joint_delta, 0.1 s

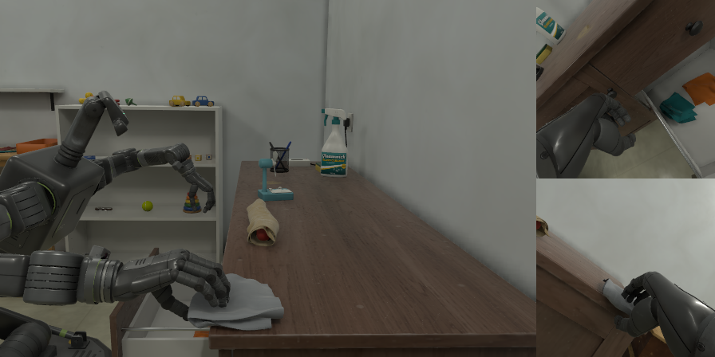R joints 137 94 -103 77 153 -22 -65, 642 -632 804, 74 4 -67, 67 4 74, 33, tips 15 22 124, 21 69 125, 4 71 125, -13 70 122, -27 68 109. L joints 126 88 -84 127 78 -75 41, 504 356 692, -10 -1 -99, -99 0 10, 22, tips 15 -28 124, 21 -66 125, 4 -66 125, -12 -66 122, -28 -67 110. Torso joints 15. Base. Camera 706 -1235 1108, 3 98 -18, 100 -3 1

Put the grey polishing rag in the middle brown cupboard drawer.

R499500505500489497511493t500504500i500495500m500496500r500495500l500496500 Lt500500500i500499500m500500500r500500500l500500500 B500500500
